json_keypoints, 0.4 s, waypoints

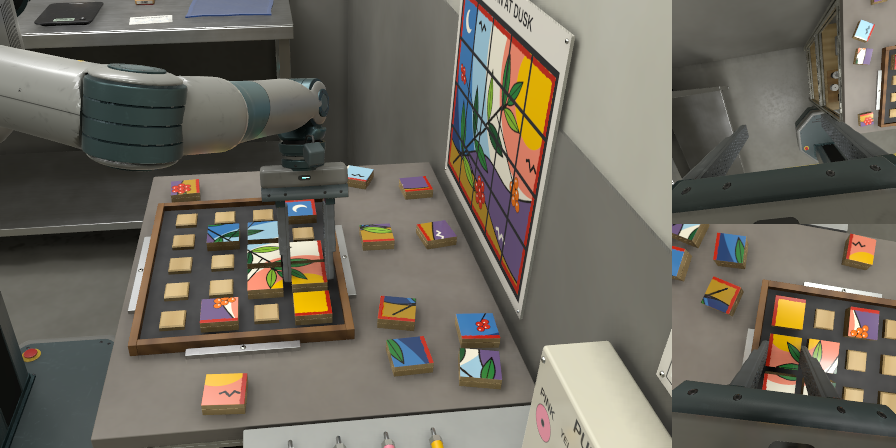R 609 -309 33, 0 -33 -94, -100 -1 0, 53. L 527 342 311, 0 0 -100, 0 -100 0, 128. Base. Camera 569 -1169 673, 8 84 -54, 100 -10 0
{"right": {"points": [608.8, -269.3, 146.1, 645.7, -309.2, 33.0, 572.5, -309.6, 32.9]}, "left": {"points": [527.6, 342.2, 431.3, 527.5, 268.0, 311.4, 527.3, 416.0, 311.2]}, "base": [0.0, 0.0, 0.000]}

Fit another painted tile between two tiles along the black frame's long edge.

{"right": {"points": [609.0, -270.2, 142.1, 653.2, -309.0, 28.5, 565.0, -309.6, 28.7]}, "left": {"points": [527.6, 342.3, 431.3, 527.4, 268.0, 311.5, 527.2, 416.0, 311.1]}}
